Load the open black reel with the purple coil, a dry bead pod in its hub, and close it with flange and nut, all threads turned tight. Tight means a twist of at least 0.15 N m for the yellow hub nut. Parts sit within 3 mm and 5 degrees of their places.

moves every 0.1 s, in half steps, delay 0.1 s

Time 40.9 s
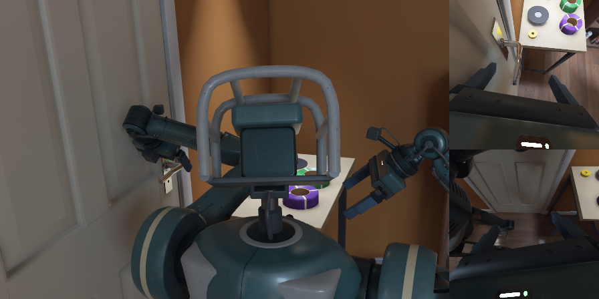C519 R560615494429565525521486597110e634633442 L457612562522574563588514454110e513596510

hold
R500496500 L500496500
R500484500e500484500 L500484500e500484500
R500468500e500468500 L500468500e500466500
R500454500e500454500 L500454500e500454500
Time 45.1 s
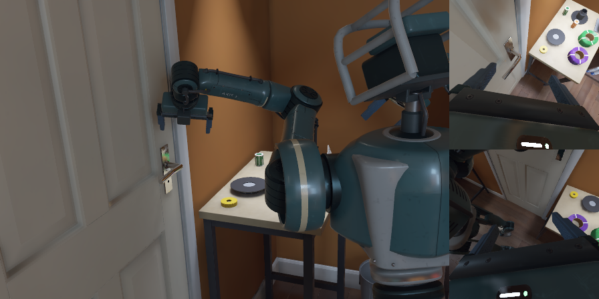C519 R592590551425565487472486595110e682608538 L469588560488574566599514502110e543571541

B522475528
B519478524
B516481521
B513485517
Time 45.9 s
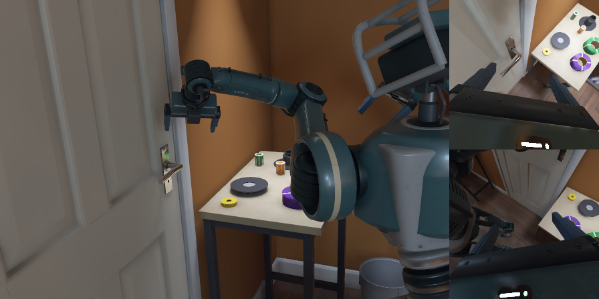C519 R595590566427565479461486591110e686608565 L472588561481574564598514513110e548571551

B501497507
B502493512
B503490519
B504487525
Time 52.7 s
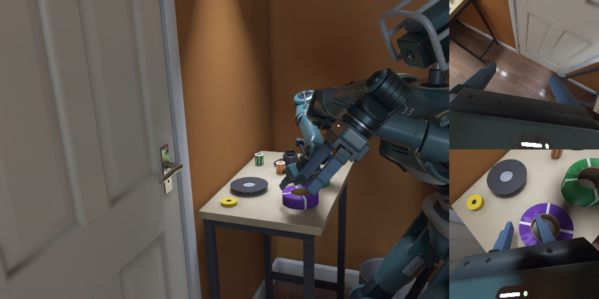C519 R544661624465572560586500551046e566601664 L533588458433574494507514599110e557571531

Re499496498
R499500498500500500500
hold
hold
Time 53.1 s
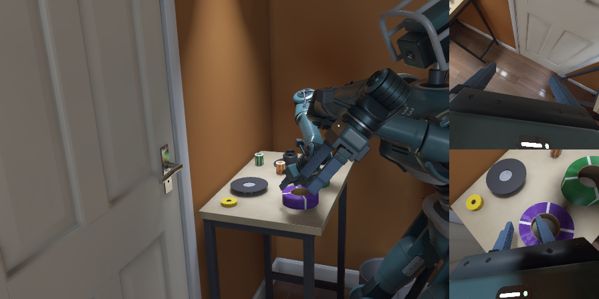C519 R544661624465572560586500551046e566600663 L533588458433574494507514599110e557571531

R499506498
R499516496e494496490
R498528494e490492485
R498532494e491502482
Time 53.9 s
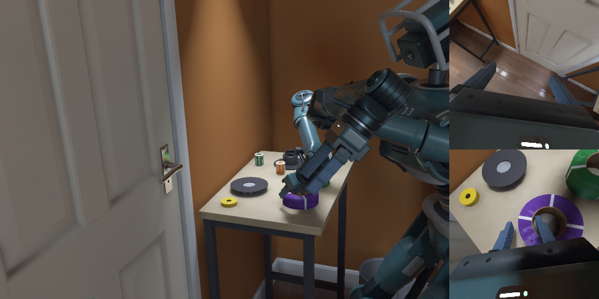C519 R543668623465572560586500551046e564601660 L533588458433574494507514599110e557571531

R500500500
R500500500499500498460
R500500500500500500460
R500500500500500500460
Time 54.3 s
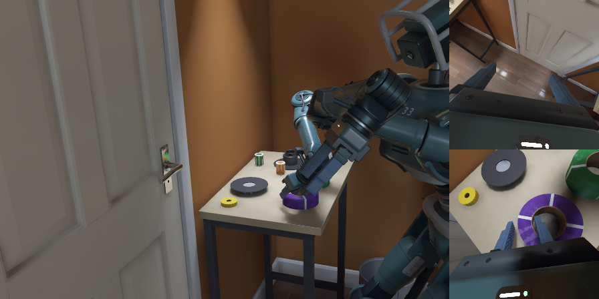C519 R543668623465572560586500551033e564601660 L533588458433574494507514599110e557571531

R500500500500500500467
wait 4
R500496500
R500490500
R500472500
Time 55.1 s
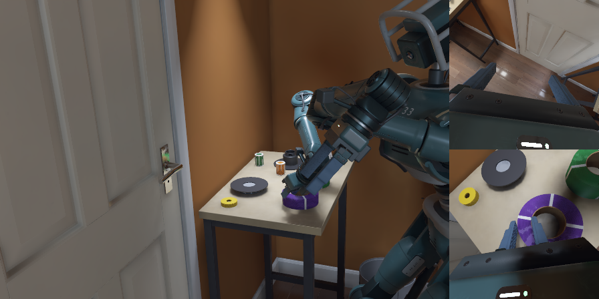C519 R543668623465572560586500551030e564601660 L533588458433574494507514599110e557571531

R501450502e499458503
R499420509500498500500e503414507 Le500496500
R501406523500496500500e516384517
R503426557e541402544
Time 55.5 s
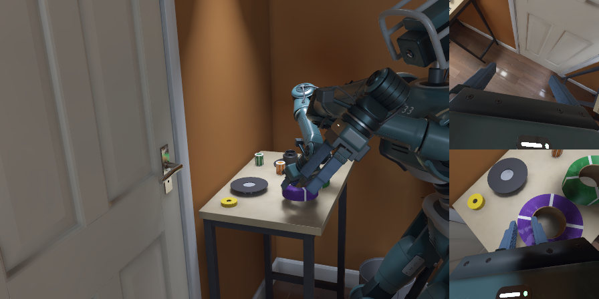C519 R543655624464572559586501552030e566585663 L533588458433574494507514599110e557571531

R506454590502498499500e568444578
R506480610501498497500
R505494614502496499500
R506500612502496499500
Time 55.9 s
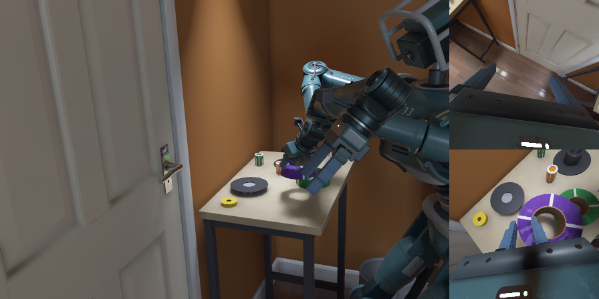C519 R544647641463572558585500553030e578578677 L533587458433574494507514599110e557571531

R506500612500496500500
R504500613e627544569
R505500614500498500500e633556556
R508498615502498499500e625552538
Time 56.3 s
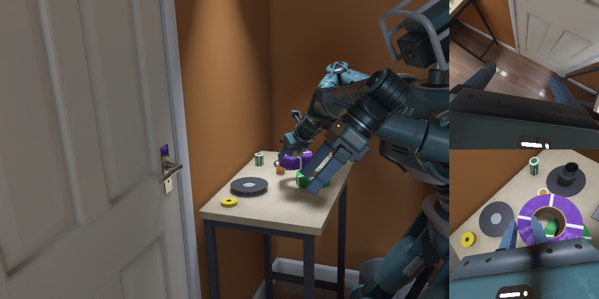C519 R545647665461573557583501556030e604584694 L533588458433574494507514599110e557571531

R508496615502496499500
R507498614
R505498614502498499500
R505500608502496499500
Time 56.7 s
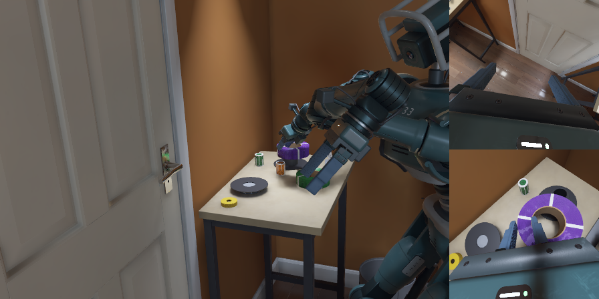C519 R546647692460573556582500558030e634595700 L533588458433574494507514599110e557571531

R505502597
R503510576502498499500
R502516553503498501500
R500518526
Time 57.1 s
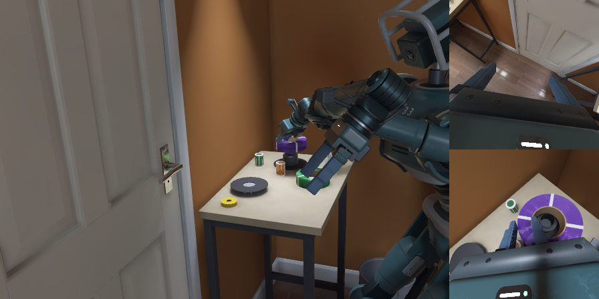C519 R547649710459572555580500560030e641598699 L533588458433574494507514599110e557571531

R499516509500498500500
R498510501
R500504500
hold
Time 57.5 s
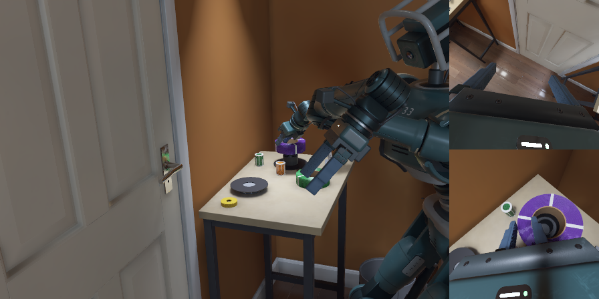C519 R547652714458572555579500561030e643598699 L533588458433574494507514599110e557571531

hold
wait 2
R501502497
R499506498
R500510500502500499500
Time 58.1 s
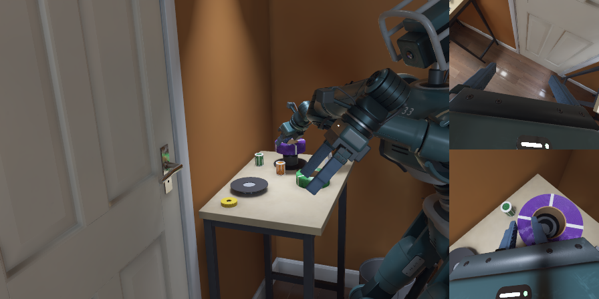C519 R547653713458572555579500561030e642598699 L533588458433574494507514599110e557571531

R500510500
R502510499
R502510499
R500510500
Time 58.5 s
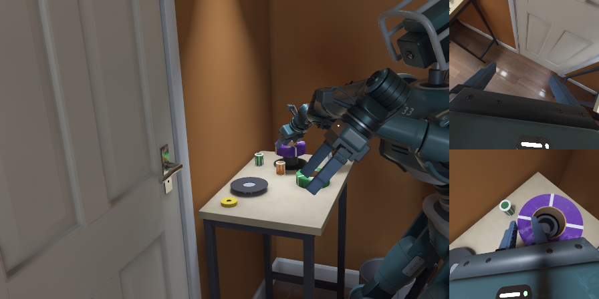C519 R547655713458572555579500561030e642598699 L533588458433574494507514599110e557571531

R500508500
R500508500
R500510500
R499510498
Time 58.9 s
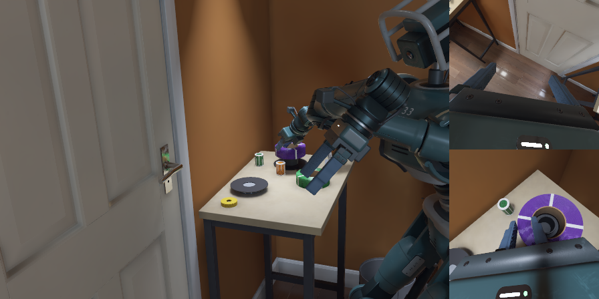C519 R547658714458572555579500561030e641597699 L533588458433574494507514599110e557571531

R499510498
R499510498
R499510498
R499510498
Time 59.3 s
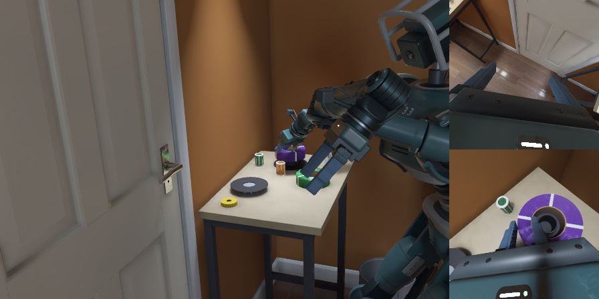C519 R547660713458572555579500561030e640597699 L533588458433574494507514599110e557571531

R500508500
R500508500
R500508500
R500508500
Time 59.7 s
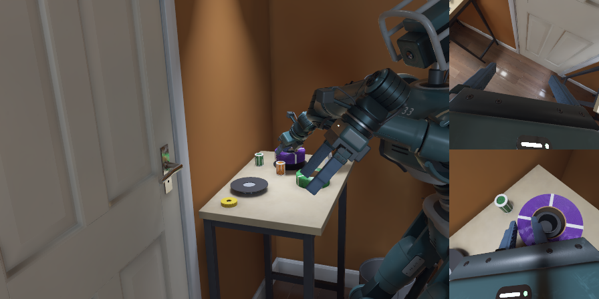C519 R546662713458572555579500561030e639597700 L533588458433574494507514599110e557571531

R500508500
R502510499502502499500
R502508499
R500506500
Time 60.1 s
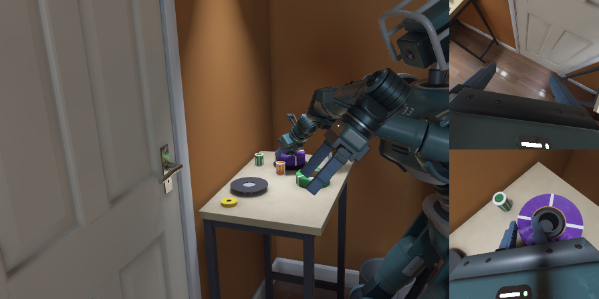C519 R547665713458572556580500560030e637596700 L533588458433574494507514599110e557571531

hold
hold
hold
R499500498500500500510
R499500498500500500504
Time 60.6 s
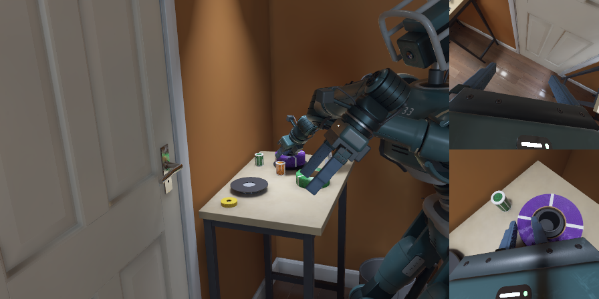C519 R546665713458572556580500560030e637596700 L533588458433574494507514599110e557571531

R499500498
hold
hold
hold
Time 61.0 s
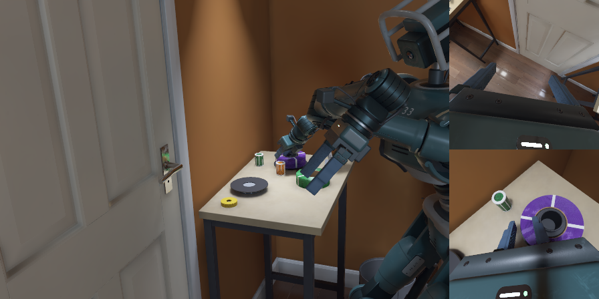C519 R546665713458572556580500560034e636596700 L533588458433574494507514599110e557571531

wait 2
R500494500
R499484498
R498460490499498498500
R495442478497494497506
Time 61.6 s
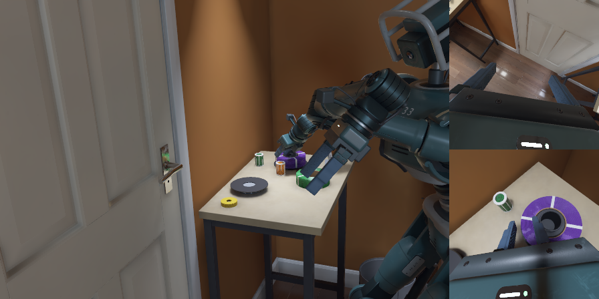C519 R546663713459572556580499560034e637596700 L533588458433574494507514599110e557571531

R489450452490486491500
R486472432484480483507
R485494431478472479500
R489506440476470477506
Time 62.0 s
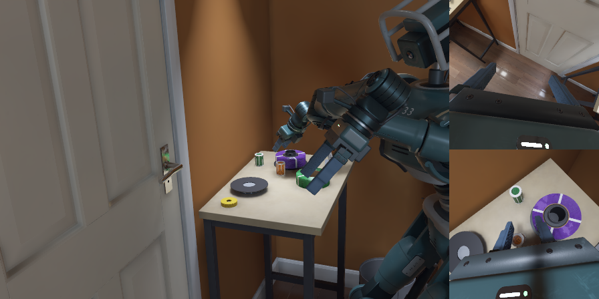C519 R544654702460580545572498569045e637596700 L533588458433574494507514599110e557571531

R494516459478472479500
R498520473481474480500
R499518487487482488500
R500510496494492496500
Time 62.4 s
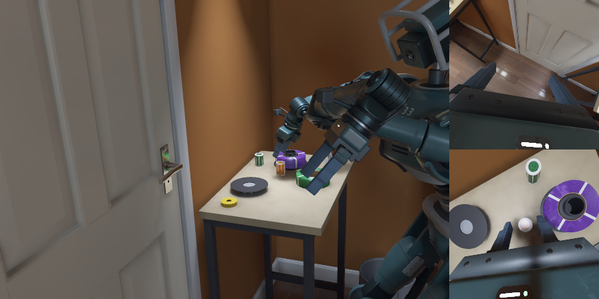C519 R543658694466591524557499582051e634595700 L533588458433574494507514599110e557571531

R502506499
R500504500499500498500
hold
hold
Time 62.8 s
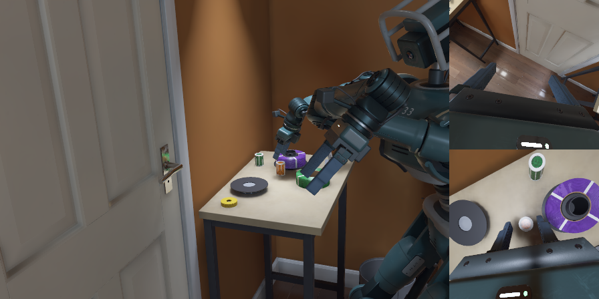C519 R543659693467592522555500583051e633595700 L533588458433574494507514599110e557571531

hold
R501508502
R499516503
R498528501
R498534501501502502500
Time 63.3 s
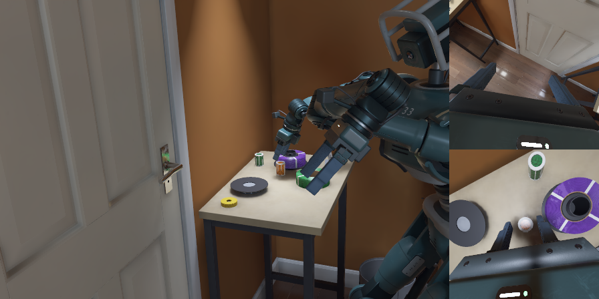C519 R543661694467592522555500583051e632595700 L533588458433574494507514599110e557571531

R501526502
R501514502
hold
hold
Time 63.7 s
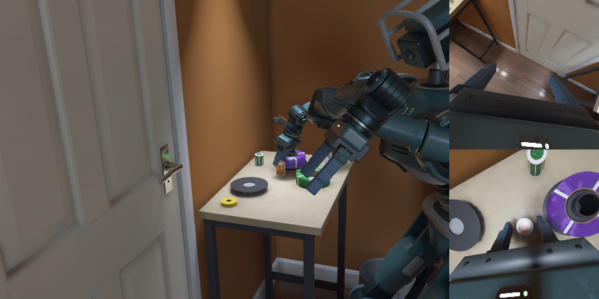C519 R543666694466591523556500583051e631595700 L533588458433574494507514599110e557571531

R500500500500500500482
hold
hold
hold
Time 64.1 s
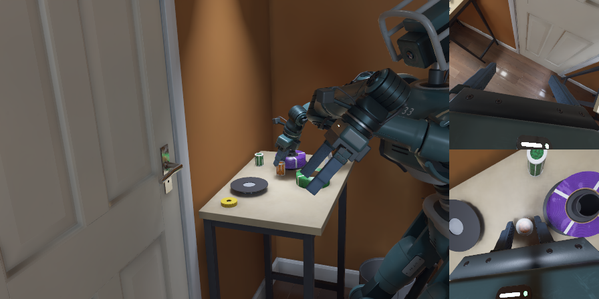C519 R543666694466591523556500583035e631595700 L533588458433574494507514599110e557571531

hold
hold
R500494500
R500486500
R499464498
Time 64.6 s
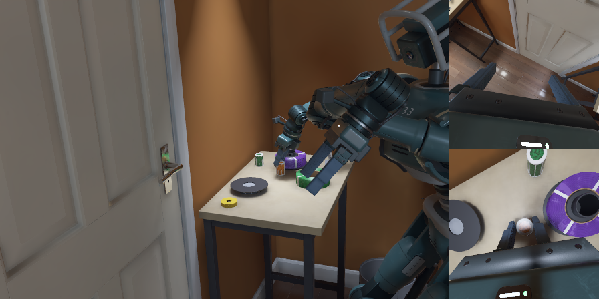C519 R543665694466591523556500583035e631595700 L533588458433574494507514599110e557571531

R500440500500504500500
R506422509500514500500
R510416520500522500500
R522434545500528500500
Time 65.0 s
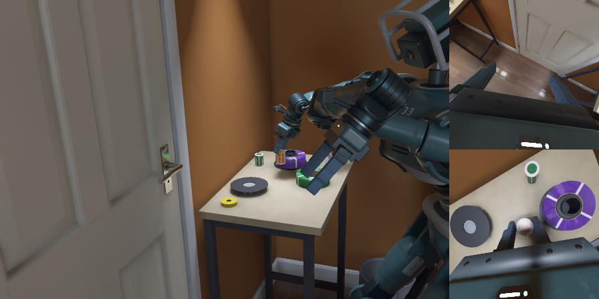C519 R544650696468591526563500577035e634594700 L533588458433574494507514599110e557571531

R536458567499532498500
R544482582499536498500
R542496582500534500500
R537508571500534500500e522512495
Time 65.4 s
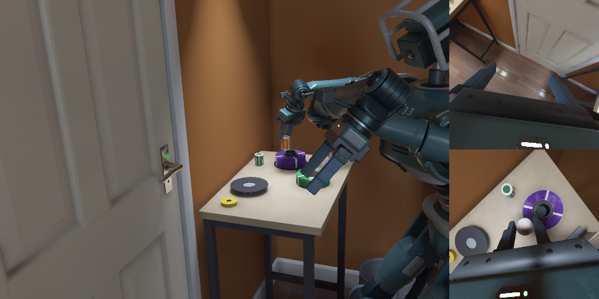C519 R551644710475592531578500562035e639595700 L533588458433574494507514599110e557571531

R531514556500534500500
R521520535500530500500
R512524519500526500500
R505520507502516499500
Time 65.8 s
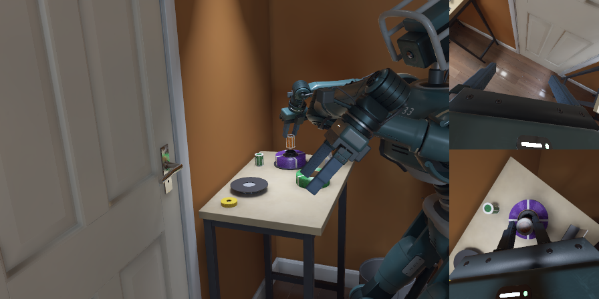C519 R557648720483592536592501540035e641597699 L533588458433574494507514599110e557571531

R501514504502508499500
R500508500
hold
hold
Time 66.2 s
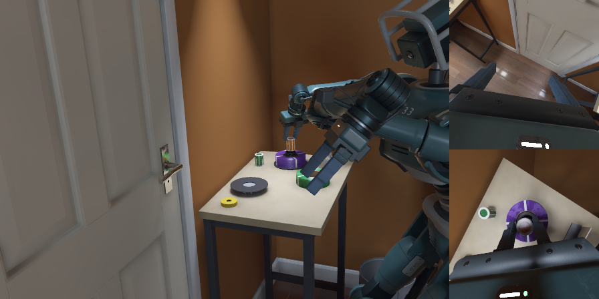C519 R557650721485591538593500537035e641596699 L533588458433574494507514599110e557571531

hold
R500502500
R499506503
R498508505498500501500
R498508505
R499508503
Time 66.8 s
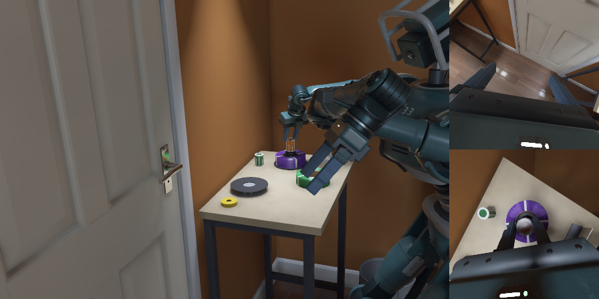C519 R557651721485592537593501537035e641596699 L533588458433574494507514599110e557571531

R501510502
R500510500
R500510500
R500510500
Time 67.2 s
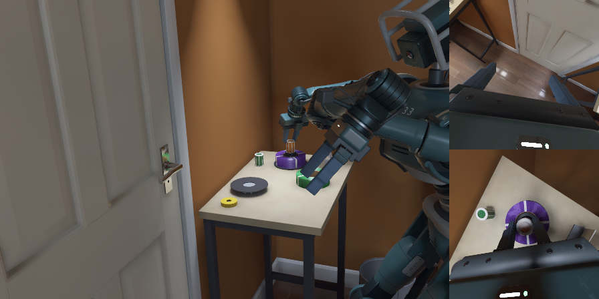C519 R557654722485592537593501537035e640596699 L533588458433574494507514599110e557571531

R500512500
R500512500
R500510500
R500510500
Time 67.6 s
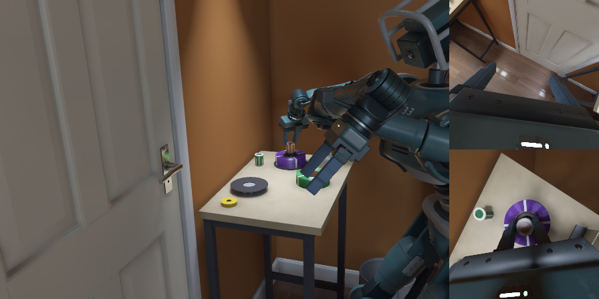C519 R557656722485592537593501537035e640596699 L533588458433574494507514599110e557571531

R500512500
R500512500
R500510500
R500510500
